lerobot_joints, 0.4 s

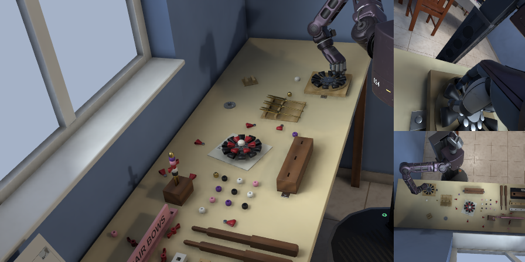R joints 47 126 -106 111 132 -67 -151, 28 -428 35, -3 2 -100, -27 96 3, 12, tips 13 22 104, 13 56 105, 5 37 62, -8 34 55, -18 33 49. Torso joints 627. Base. Camera 946 1152 1021, -16 -82 -55, -95 28 -13
{"j1.pos": 47.3, "j2.pos": 126.5, "j3.pos": -105.9, "j4.pos": 110.6, "j5.pos": 132.1, "j6.pos": -66.6, "j7.pos": -151.3, "grip.pos": 15, "thumb_x.pos": 12.8, "thumb_y.pos": 21.6, "thumb_z.pos": 103.6, "index_x.pos": 13.2, "index_y.pos": 56.1, "index_z.pos": 104.5, "middle_x.pos": 5.4, "middle_y.pos": 36.9, "middle_z.pos": 61.9, "ring_x.pos": -7.8, "ring_y.pos": 33.5, "ring_z.pos": 55.0, "little_x.pos": -18.1, "little_y.pos": 32.7, "little_z.pos": 49.5, "t1.pos": 627.0, "forward.pos": 0.0, "left.pos": 0.0, "turn_left.pos": 0.0}

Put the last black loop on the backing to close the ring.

{"j1.pos": 47.5, "j2.pos": 128.5, "j3.pos": -107.3, "j4.pos": 109.7, "j5.pos": 132.1, "j6.pos": -67.9, "j7.pos": -154.1, "grip.pos": 38, "thumb_x.pos": 12.4, "thumb_y.pos": 8.6, "thumb_z.pos": 104.7, "index_x.pos": 11.3, "index_y.pos": 67.1, "index_z.pos": 105.7, "middle_x.pos": 5.4, "middle_y.pos": 37.0, "middle_z.pos": 61.5, "ring_x.pos": -7.8, "ring_y.pos": 33.5, "ring_z.pos": 55.1, "little_x.pos": -17.9, "little_y.pos": 32.8, "little_z.pos": 48.7, "t1.pos": 626.9, "forward.pos": -0.2, "left.pos": 0.0, "turn_left.pos": 0.0}
